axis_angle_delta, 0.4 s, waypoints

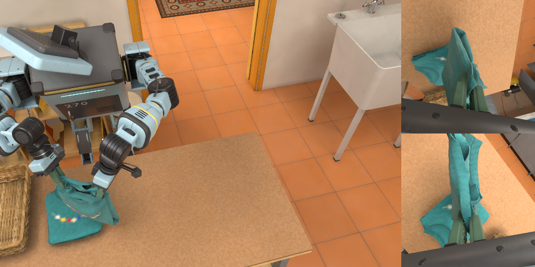R 570 -89 1059, 36 22 -90, 87 -43 24, 7. L 642 32 1061, 6 -40 -92, 87 -44 24, 7. Base. Camera 1325 190 2048, -64 17 -75, 25 97 0

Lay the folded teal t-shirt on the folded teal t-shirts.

right position: 6.9 -7.4 -0.3; rotation: -0.21 -0.28 0.93 26.2; gripper: 0.4
left position: 0.7 -5.7 -0.4; rotation: -0.21 -0.27 0.94 26.1; gripper: 0.7
base: 0.0 0.0 0.0
